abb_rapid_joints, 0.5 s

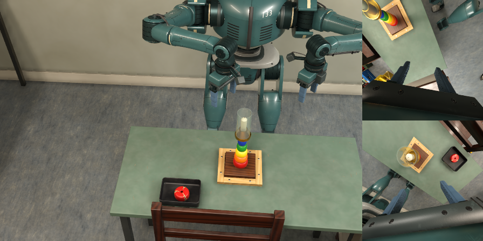R joints 110 25 -92 87 -72 97 11, 475 -84 357, 0 0 -100, 79 -62 0, 88. L joints 103 51 -84 110 -76 102 -68, 414 213 335, 0 0 -100, -78 62 0, 64. Torso joints 389. Base. Camera 1668 -62 1464, -69 -10 -72, -11 99 -3
T_ROB_R: MoveAbsJ [110.0,24.7,-92.2,87.0,-72.3,96.9,11.2], vmax, fine, tool0;
T_ROB_R: g_MoveTo 87.5;
T_ROB_L: MoveAbsJ [103.4,51.3,-84.2,110.0,-76.5,102.1,-68.1], vmax, fine, tool0;
T_ROB_L: g_MoveTo 63.6;
Set_torso [389.0];
Set_base [0.0,0.0,0.0];

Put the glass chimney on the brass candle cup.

T_ROB_R: MoveAbsJ [112.1,47.3,-92.2,104.6,-71.5,100.2,16.0], vmax, fine, tool0;
Set_base [0.0,-0.2,0.0];
